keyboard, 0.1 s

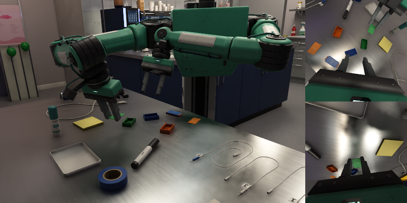R -131 254 670, 17 93 32, -87 -1 50, 27. L -13 222 825, -29 82 -50, -95 -17 27, 43. Camera 318, -1 30 95, 100 4 0

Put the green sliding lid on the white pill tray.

R> a10 r1 s20 e3 x27 L> d17 r4 s1 i2
